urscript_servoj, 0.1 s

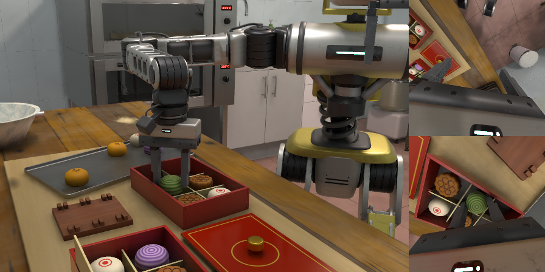R joints 82 70 -84 109 -93 89 34, 406 -328 61, 0 0 -100, 9 -100 0, 44. L joints 125 24 -92 89 122 -102 69, 398 68 312, 0 0 -100, 0 100 0, 110. Torso joints 336. Base. Camera 1115 -53 386, -92 -27 -30, -28 96 1
servoj([1.4277, 1.2170, -1.4669, 1.9037, -1.6259, 1.5604, 0.5902]) # right
rq_move(152) # right
servoj([2.1842, 0.4103, -1.6072, 1.5566, 2.1372, -1.7789, 1.1972]) # left
rq_move(0) # left
set_torso([0.336])
set_base([0.000, 0.000, 0.0000])

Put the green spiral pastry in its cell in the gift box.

servoj([1.3995, 1.2153, -1.4778, 1.9023, -1.6491, 1.5266, 0.5916]) # right
rq_move(157) # right
